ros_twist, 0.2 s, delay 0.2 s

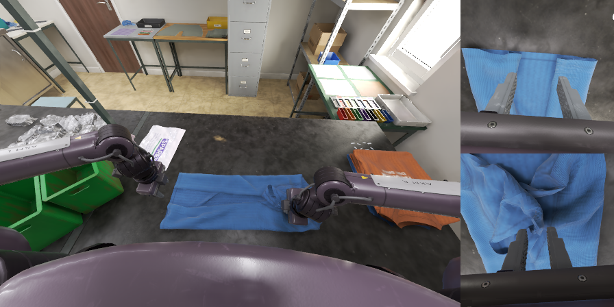R 326 -202 83, 28 0 -96, -96 1 -28, 23. L 351 285 123, 7 0 -100, 100 -1 7, 49. Base. Head 4 54. Camera 127 5 688, 59 4 -81, 7 -100 0

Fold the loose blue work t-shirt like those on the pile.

right_twist: {linear: {x: 0.136, y: 0.004, z: 0.053}, angular: {x: 0.03, y: 0.26, z: 0.00}}
right_gripper: {position: 0.015}
left_twist: {linear: {x: 0.000, y: 0.000, z: 0.000}, angular: {x: 0.00, y: 0.00, z: 0.00}}
left_gripper: {position: 0.049}
cmd_vel: {linear: {x: 0.000, y: 0.000}, angular: {z: 0.00}}
head: {pan: 0.00, tilt: 0.00}
